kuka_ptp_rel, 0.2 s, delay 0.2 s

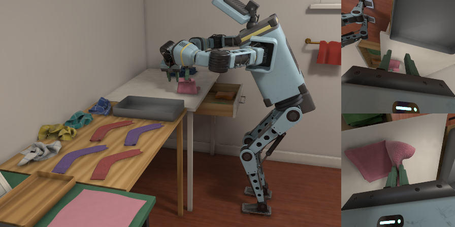R joints 111 20 -86 89 90 -77 66, 527 -6 892, -1 27 -96, -3 96 27, 8. L joints 123 66 -89 92 115 -84 -63, 516 346 980, 0 -43 -90, 100 1 -1, 36. Torso joints 393. Base. Camera -17 2142 1489, 28 -89 -36, -96 -29 -2

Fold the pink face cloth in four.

R: PTP_REL {A1 -1.68, A2 4.21, A3 0.97, A4 1.87, A5 1.75, A6 2.99, A7 -3.07}
R: GRIP(4.1)
